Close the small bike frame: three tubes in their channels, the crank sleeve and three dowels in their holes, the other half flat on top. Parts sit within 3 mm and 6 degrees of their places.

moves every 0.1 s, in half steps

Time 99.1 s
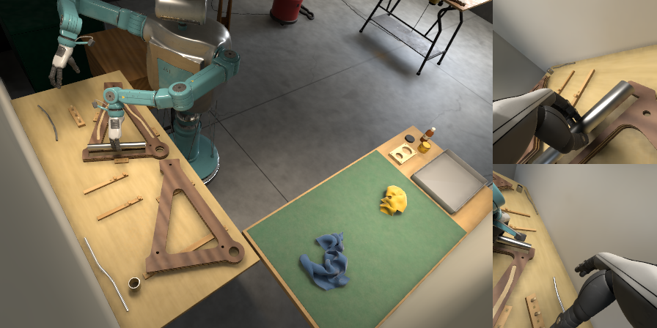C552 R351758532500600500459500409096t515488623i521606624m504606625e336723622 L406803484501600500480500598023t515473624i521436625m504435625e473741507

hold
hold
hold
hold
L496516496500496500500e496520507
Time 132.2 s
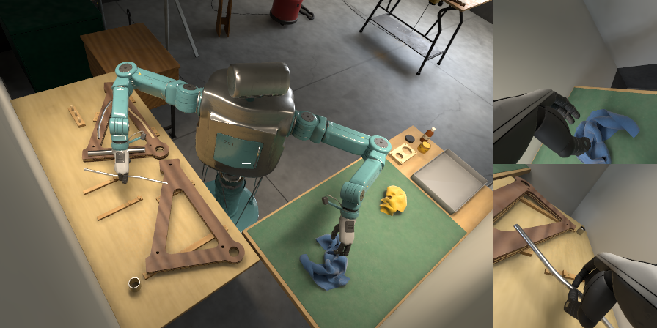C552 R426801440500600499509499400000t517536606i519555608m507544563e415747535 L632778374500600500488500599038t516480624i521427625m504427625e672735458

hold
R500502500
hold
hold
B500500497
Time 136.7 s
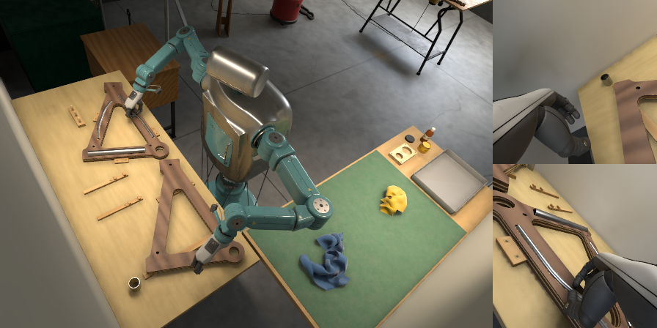C552 R413815542503600498437500423004t518533606i519558608m507545563e468746617 L511778350500600500562500578038t516480624i521427625m504427625e599735381

Rt500496500m500498507
Rm500499507
Rm500500506
Rm500500505
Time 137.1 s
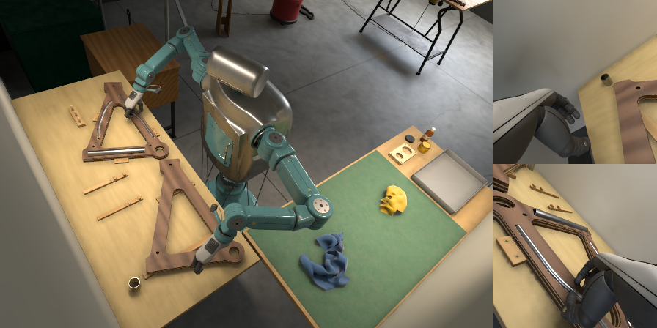C552 R413815542503600498437500423010t518529606i518564608m507543571e468746617 L511778350500600500562500578038t516480624i521427625m504427625e599735381

hold
hold
R500474500 L476508496t500506500i500494500m500494500
R500442500 L448518490500502500500t500511500i500488500m500488500
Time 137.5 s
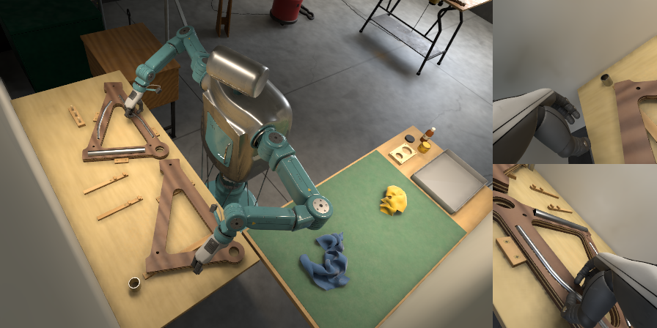C552 R413813542503600498437500423010t518529606i518564608m507543574e469745617 L510778350500600500562500578041t515481624i521425625m504426626e598735381

R500416500 L424526483500504500500t500511500
R500400500e516504504 L411530482500504500500
R500392500e510504504 L405534482500504500500
R500394500e501504501 L402534482499504501500
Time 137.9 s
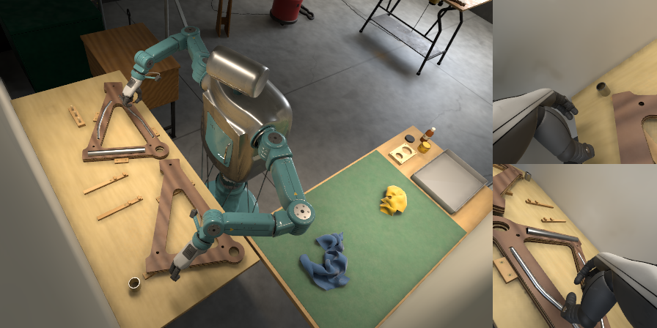C552 R413794542503600498436500423010t518529606i518565608m507543574e472746618 L492784346500600501564499577061t515492624i521415625m504415625e581736375

R500404500 L401534480499504501500
R500420500 L401532480499504501500
R500454500 L402534482499504499500
L404534480497504500500
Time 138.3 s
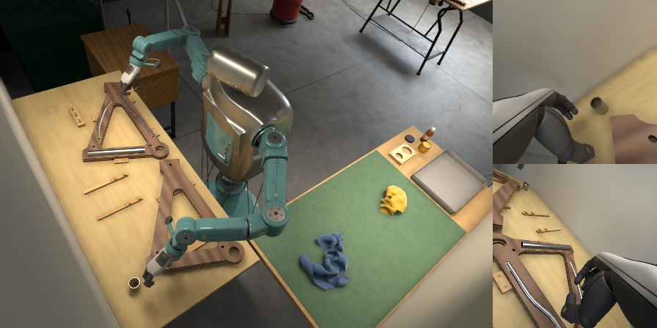C552 R413777542503600498437500423010t518529606i518565608m507543574e470745617 L472791342501600501566499575062t515492624i521415625m504415625e560739374

L405538482499504501500
L414540482499504501500
L436544487
L463542492e455516514
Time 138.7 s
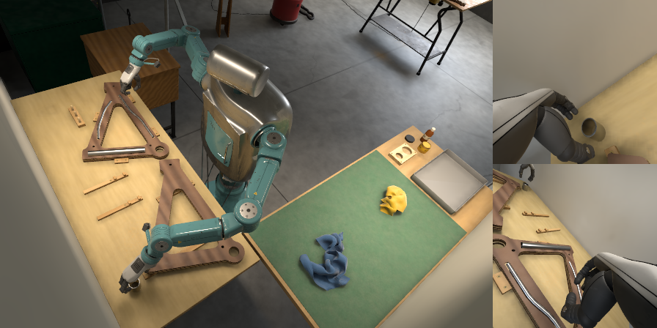C552 R413777542503600498437500423010t518529606i518565608m507543574e470745617 L455800339501600501568499573062t515492624i521415625m504415625e541744378

L486528494
hold
hold
hold
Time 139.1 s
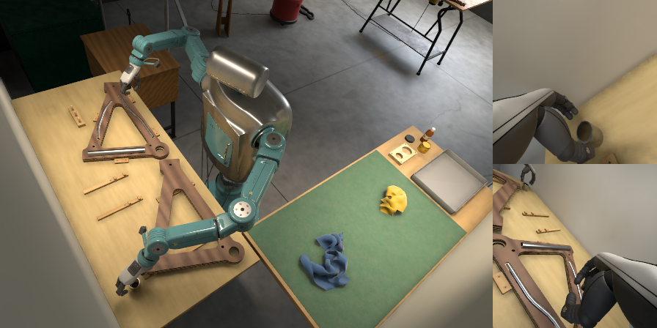C552 R413777542503600498437500423010t518529606i518565608m507543574e470745617 L453803338500600500568500573062t515492624i521415625m504415625e538745378

hold
L499514499t500494500i500506500m500505500
L499528499
L499534499501500501500t500494500i500505500m500505500
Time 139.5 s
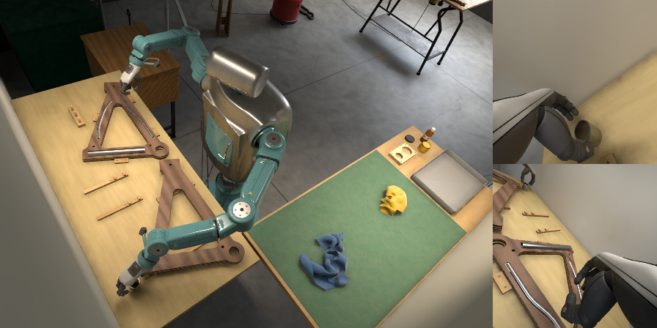C552 R413777542503600498437500423010t518529606i518565608m507543574e470745617 L453806338500600500568500573054t516488624i521419625m504419625e538746379

L499528499t500495500i500505500m500505500
L500518500i500505500m500505500
Lt500496500i500505500m500505500
Lt500496500i500505500m500505500
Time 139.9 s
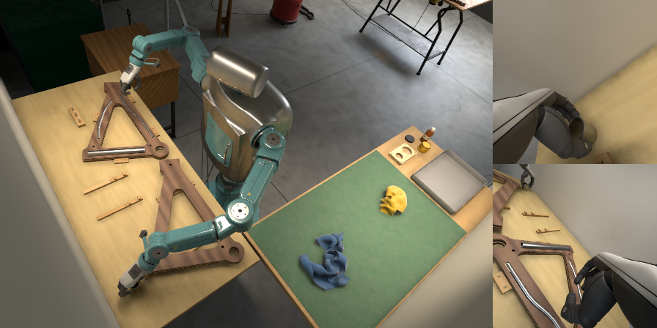C552 R413777542503600498437500423010t518529606i518565608m507543574e470745617 L453810338500600500568500573044t516483624i521425625m504424625e537748379

Li500505500m500505500
Lt499496500i500504500m500505500
Lt499501500i500505500m500505500
Li500505500m500505500
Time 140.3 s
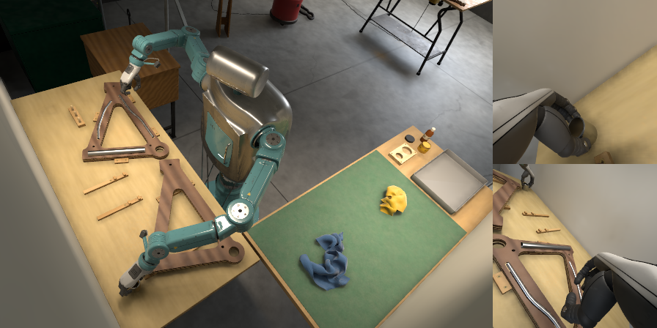C552 R413777542503600498437500423010t518529606i518565608m507543574e470745617 L453810338500600500568500573036t515481624i521429625m504430626e537748379

Lt500497500i500501500m500501500
Lt501488498i500503499m500501499
Lt502482497i499506498m500502498
Lt501483497i499508498m500504498
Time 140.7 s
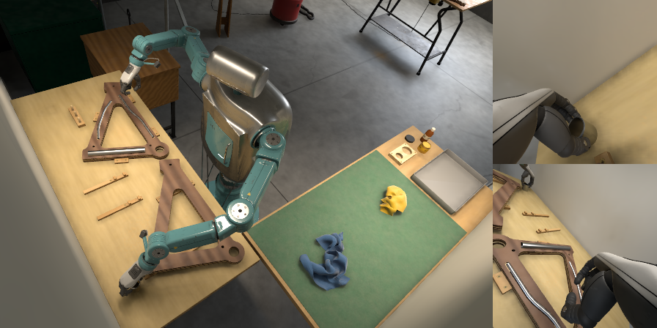C552 R413777542503600498437500423010t518529606i518565608m507543574e470745617 L453810338500600500568500573034t515479624i521430625m504430625e537748379

Lt501484497i499510498m500507498
hold
Li500511497
hold
L500484503
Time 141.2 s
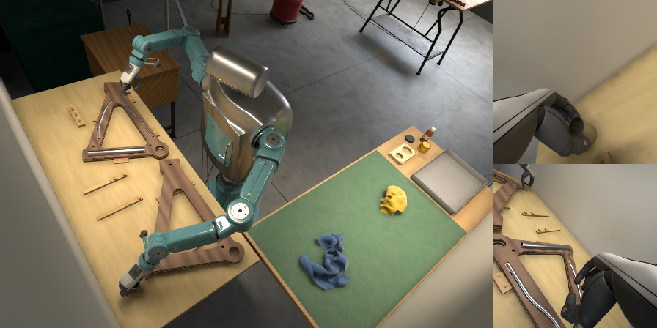C552 R413777542503600498437500423010t518529606i518565608m507543574e470745617 L453810338500600500568500573033t515479624i521431625m504431625e537748379

L500456506
L499438527500502500500
L497438562500508500500
L499454592500514500500e530472487
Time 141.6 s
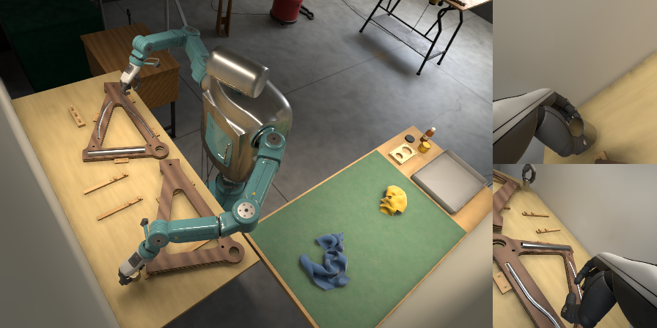C552 R413777542503600498437500423010t518529606i518565608m507543574e470745617 L452800344499600500570500571033t515479624i521431625m504431625e541744377

L499476606500520500500e524480490
L499492612501522499500
L499500615501524499500
L499500615501524499500
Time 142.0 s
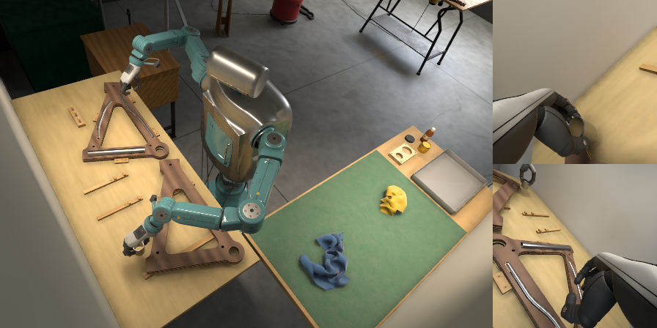C552 R413777542503600498437500423010t518529606i518565608m507543574e470745617 L452797369500600500581500558033t515479624i521431625m504431625e545741376

L500500613500524500500
L499500612500522500500e487498504
L497500613501522499500e480496506
L497500613501524499500e476498507
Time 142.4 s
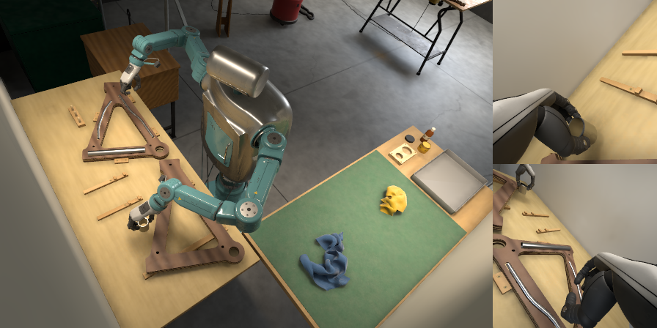C552 R413777542503600498437500423010t518529606i518565608m507543574e470745617 L452797390500600500589500546033t515479624i521431625m504431625e543741377

L497500613501524499500e470504510
L497500613500524500500e465504513
L499500615500522500500e459504516
L499500612500522500500e455504520
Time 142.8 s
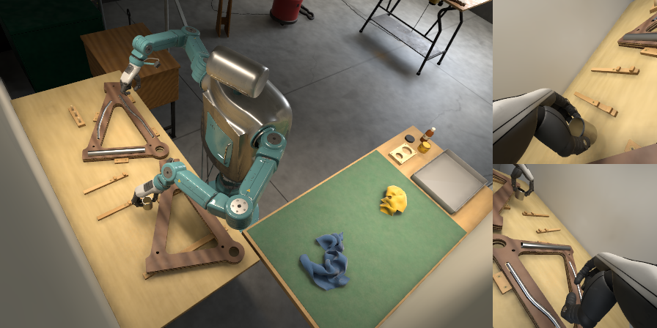C552 R413777542503600498437500423010t518529606i518565608m507543574e470745617 L451797417500600500596500529033t515479624i521431625m504431625e535742379

L499498612501524499500e451504524
L499500612501524499500e448504530
L499500615501524499500e444504534
L497500613501522501500e441504540
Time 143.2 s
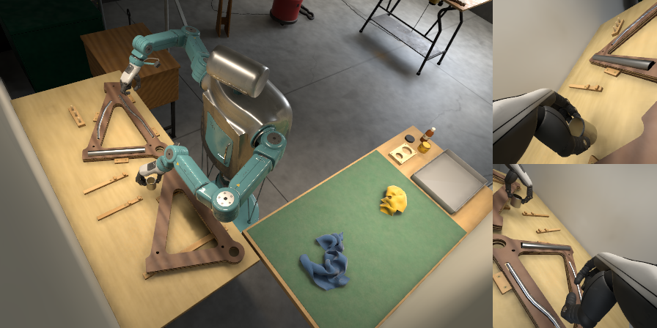C552 R413777542503600498437500423010t518529606i518565608m507543574e470745617 L451797437500600500599500514033t515479624i521431625m504431625e524743386

L500500613501524501500
L499498612500524500500
L497498613501524499500
L497500613501522499500
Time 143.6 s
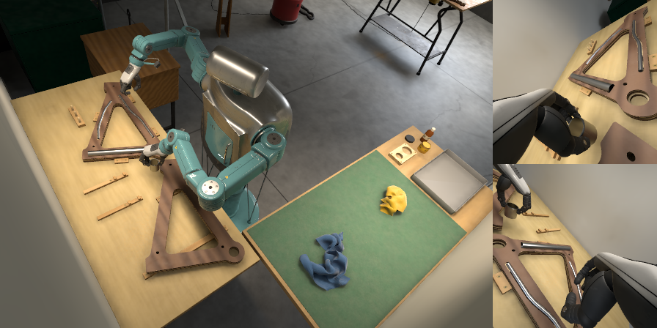C552 R413777542503600498437500423010t518529606i518565608m507543574e470745617 L450797464500600500600500495033t515479624i521431625m504431625e512744396

L499500612501522501500e445502567
L499502612501522501500e448500569
L500506610500522500500e452510574
L500516593500518500500e466536568
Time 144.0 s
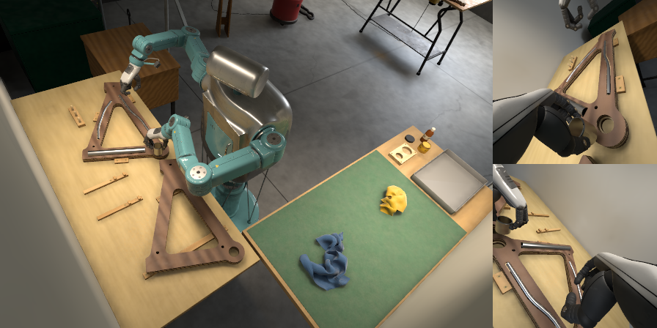C552 R413777542503600498437500423010t518529606i518565608m507543574e470745617 L450798487501600500598499480033t515479624i521431625m504431625e500746410

L499528566e485554552
L500528537e496550533
L501516513
hold
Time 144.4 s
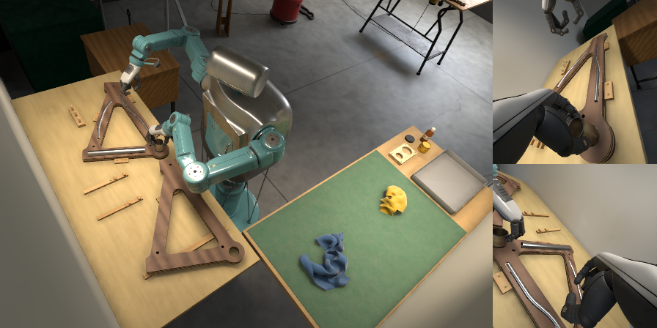C552 R413777542503600498437500423010t518529606i518565608m507543574e470745617 L450802494500600500597500477033t515479624i521431625m504431625e498754418

hold
hold
L500500500
L500502500
L501504501497500500500e501514507
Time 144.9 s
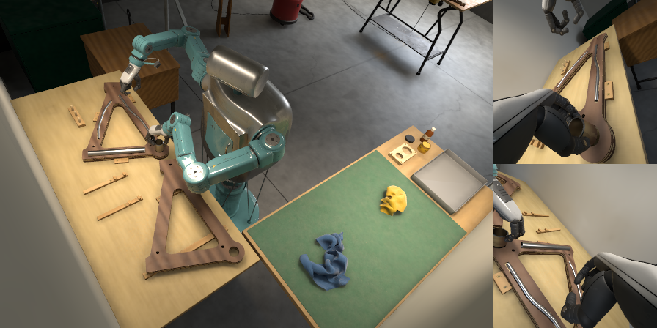C552 R413777542503600498437500423010t518529606i518565608m507543574e470745617 L450803493500600500597500477033t515479624i521431625m504431625e498754418

L501506501e503522508
L500510503e503522506
L500512500e504516501
L500512500e504512501
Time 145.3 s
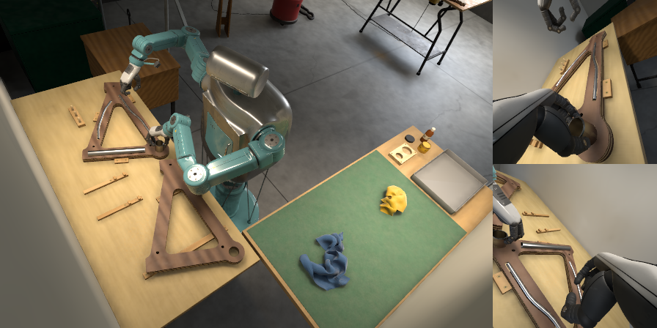C552 R413777542503600498437500423010t518529606i518565608m507543574e470745617 L450805494500600499597500477033t515479624i521431625m504431625e499759419

L500510500
L500510500
L500512500e504516501
L500512500e506520503
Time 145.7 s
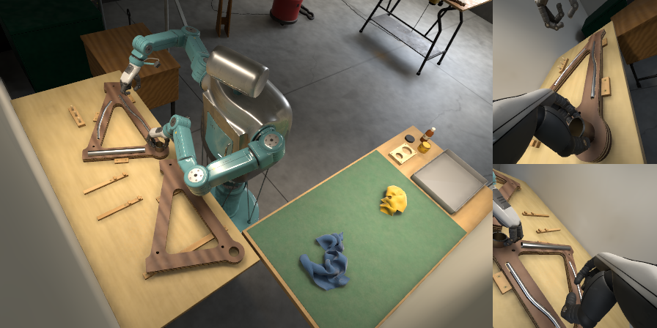C552 R413777542503600498437500423010t518529606i518565608m507543574e470745617 L450807494500600499597500477033t515479624i521431625m504431625e500761419

Le504514501
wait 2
L500502500t500492498i499505499m501503499
Lt500499500i500500501m500501500
Lt500501500i500499500m500499500
Lt500501500i500498500m500498500
Lt500502500i500498499m500498500
Lt500502500i500497500m500497500
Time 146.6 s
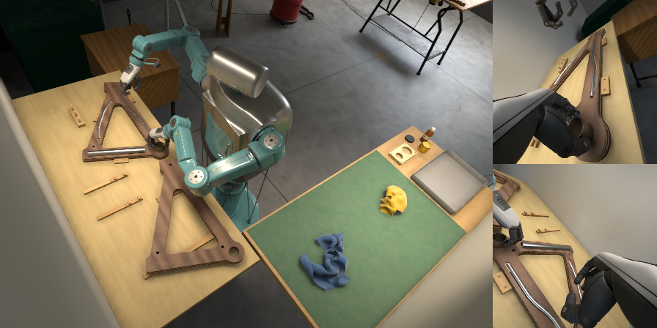C552 R413777542503600498437500423010t518529606i518565608m507543574e470745617 L450808494500600499597500477038t515481624i521429625m504429625e500763420

Lt500506500i500494500m500492500
Lt500503500i500494500m500493500
hold
hold
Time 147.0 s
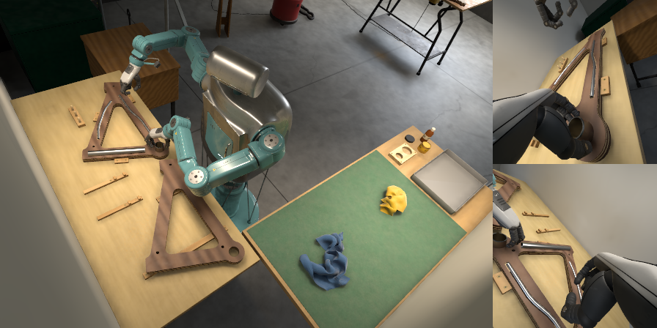C552 R413777542503600498437500423010t518529606i518565608m507543574e470745617 L450808494500600499597500477048t515485624i521422625m504422625e500763419

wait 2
Rt500499501i499501502m500500501
Rt500493509i499509511m499501512
Rt501482517i500525517m498512533
Rt500470516i501532514m497542547
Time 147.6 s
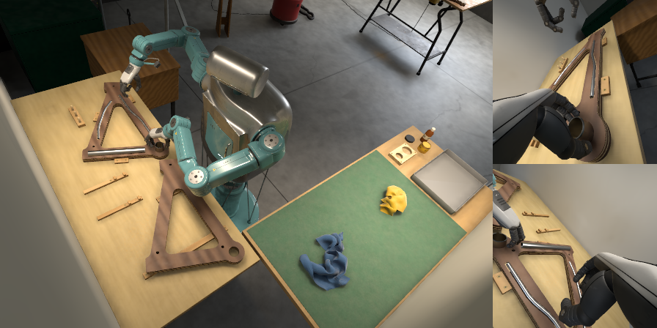C552 R413777542503600498437500423034t518517620i517583624m505548598e470745617 L450808494500600499597500477048t515485624i521422625m504421626e500763419

Rt500470508i504526505m499555537
Rt498478501m500545517
Rt497489498i503507498m500524501
Rt498494498m500513499
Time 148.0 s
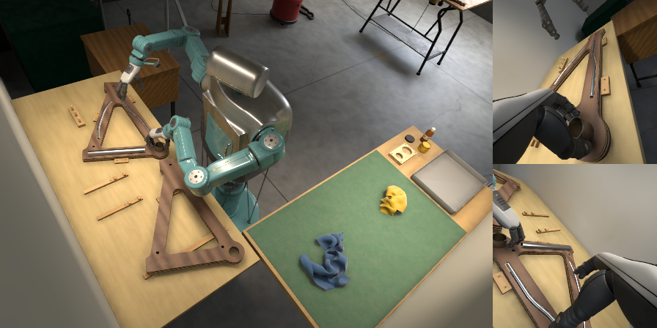C552 R413777542503600498437500423096t516490624i520602625m504601625e470745617 L450808494500600499597500477048t515485624i521422625m504421626e500763419

Rt499497499i501506498
Rm500504500
hold
R499500501t500507501i500498500m500498500 L500498500
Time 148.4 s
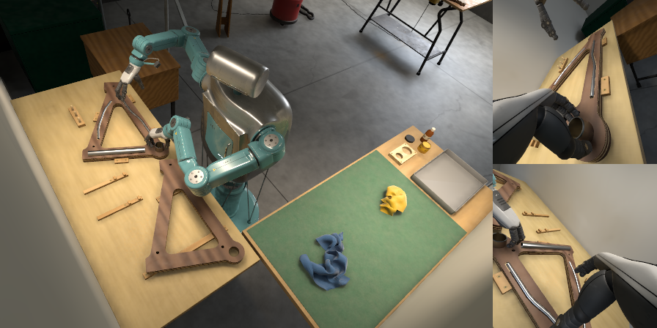C552 R413777542503600498437500423096t515487623i521604625m504606625e470745617 L450808494500600499597500477048t515485624i521422625m504421626e500763419

R479506501500506500500t500513501i500493500m500492500 L500482500
R452514500500516500500t500516501i500490500m500487500 L500460500
R426522497501524501500t499514500i500492499m500487500 L500438500
R409526497500530503500t499513500i500491499m500488500 L499422499e483444497
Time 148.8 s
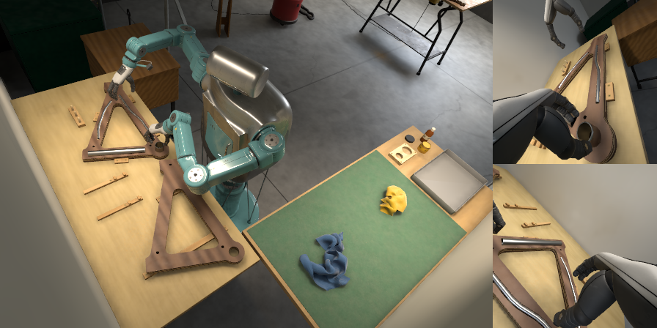C552 R404780542503600498429500429075t515504624i521593625m504594625e465743616 L450801494500600499597500477048t515485624i521422625m504421625e499759419

R400528499500532503500t500513500i500488500m500488500 L500412500e480410494
R397528499501532501500t500513500i500487500m500488500 L500410500e483386492
R397530499501532501500t500511500i500488500m500488500 L500418500e490386496
R397530499503534503500t500508500i500489500m500488500 L500432500e499398496
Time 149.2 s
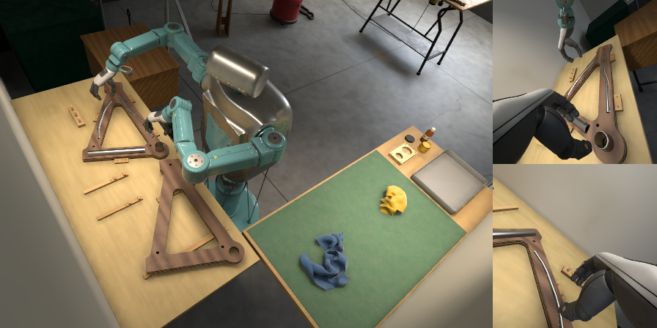C552 R383786542502600498415501447045t515519624i521578625m504579625e452739609 L450783494500600499597500478048t515485624i521422625m504421625e496738418

R397530499503534503500t500501500i500495500m500495500 L500456500e501438499
R397528499501534504500t500502500i500496500m500495500 L500482500e500476503
R395530497500534503500m500499500
R395530497501534501500t500499500i500499500
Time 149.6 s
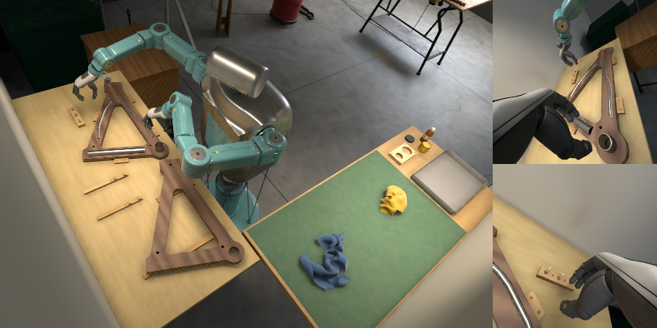C552 R359793541501600498404501472034t515522624i521571625m504572625e439735598 L450777494500600499597500478048t515485624i521422625m504421625e496730418

R400532499503530503500t500501500i500499500m500499500
R402536499503528503500t501505499i500497499m500498499
R425542499501520501500t500501500i500499500m500499500
R453544499t500504500i500497500m500499500
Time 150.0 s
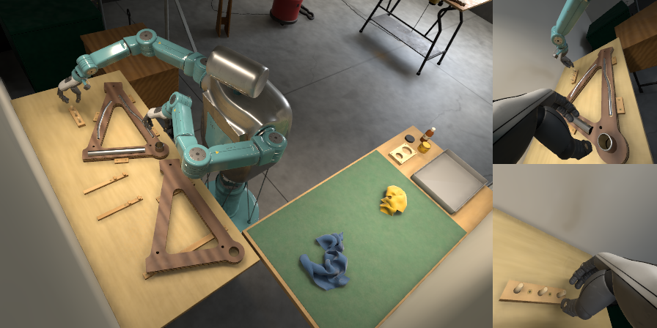C552 R342801541501600500401501488031t515525624i521570625m504571625e427736582 L450777494500600499597500477048t515485624i521422625m504421625e496730418

R477530500t500498501i500501501
R492512500500500503500t500499500
Rt500498500
hold
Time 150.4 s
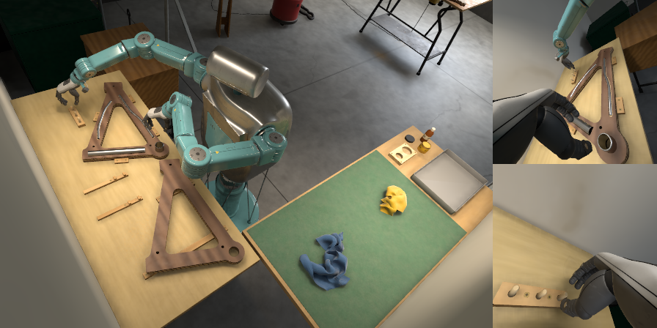C552 R340804541500600500401500488032t515524624i521570626m504570625e426737579 L450777494500600499597500477048t515485624i521422625m504421625e496730418

hold
R499512501t500505500i500494499m500496500
R499524501e497500492
R499530499t500505500i500494500m500496500
